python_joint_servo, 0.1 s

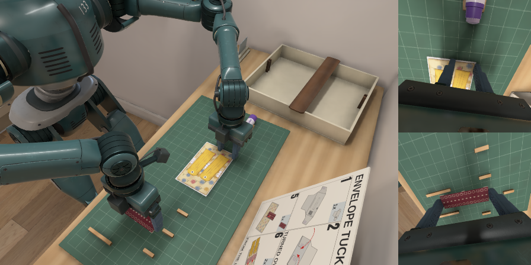R joints 110 42 -121 104 -81 69 -32, 462 -198 80, 4 1 -100, 100 -3 4, 96. L joints 87 24 -99 80 -92 78 -41, 528 102 28, 3 0 -100, 99 -13 3, 38. Torso joints 335. Base. Camera 727 -378 665, -36 57 -74, 85 53 0
right.servo_j([1.927, 0.738, -2.109, 1.822, -1.409, 1.203, -0.553])
right.gripper.move(0.096)
left.servo_j([1.519, 0.417, -1.731, 1.392, -1.607, 1.365, -0.714])
left.gripper.move(0.038)
torso.move(0.335)
base.move(0.000, 0.000, 0.000)

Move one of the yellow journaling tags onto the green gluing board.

right.gripper.move(0.090)
left.servo_j([1.513, 0.402, -1.732, 1.386, -1.612, 1.361, -0.704])
